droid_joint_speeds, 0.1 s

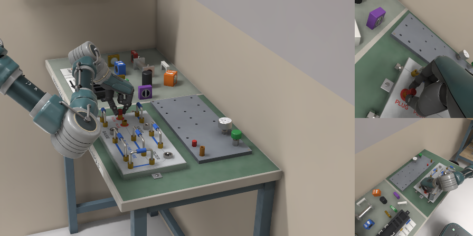R joints 45 31 -64 118 20 -94 69, 488 -19 34, 0 1 -100, 100 -2 0, 2, tips 14 35 124, 16 57 125, 7 45 62, -10 43 56, -22 42 51. Torso joints 690. Base. Camera 9 -1581 840, 35 82 -45, 92 -38 2

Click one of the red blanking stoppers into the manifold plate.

[0.02, 0.01, 0.03, 0.05, 0.03, -0.05, -0.01, 0.97, 0.001, -0.015, 0.002, -0.001, 0.015, 0.002, 0.000, 0.000, 0.000, 0.000, 0.000, 0.000, 0.000, 0.000, 0.000, 0.002, 0.000, 0.000, 0.00]
